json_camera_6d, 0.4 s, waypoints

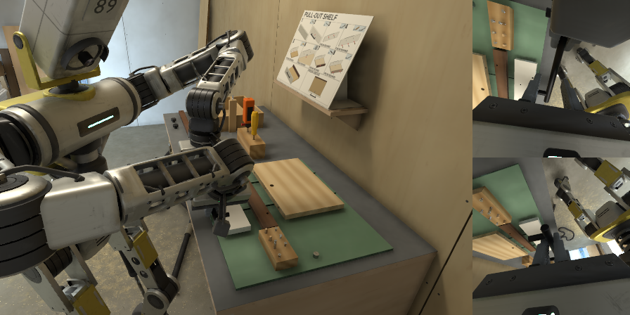R -52 115 647, -20 52 83, -95 9 -29, 11. L -72 73 703, -3 88 48, -96 12 -27, 40. Base. Camera 1431, 2 -88 -48
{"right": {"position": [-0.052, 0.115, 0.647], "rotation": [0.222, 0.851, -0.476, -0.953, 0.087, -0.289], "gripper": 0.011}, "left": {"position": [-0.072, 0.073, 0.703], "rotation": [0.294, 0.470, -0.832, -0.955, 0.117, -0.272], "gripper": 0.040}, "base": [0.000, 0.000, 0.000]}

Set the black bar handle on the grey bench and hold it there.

{"right": {"position": [-0.051, 0.087, 0.631], "rotation": [0.221, 0.853, -0.474, -0.954, 0.087, -0.287], "gripper": 0.000}, "left": {"position": [-0.072, 0.045, 0.688], "rotation": [0.295, 0.469, -0.833, -0.955, 0.118, -0.272], "gripper": 0.040}, "base": [0.000, 0.000, 0.000]}
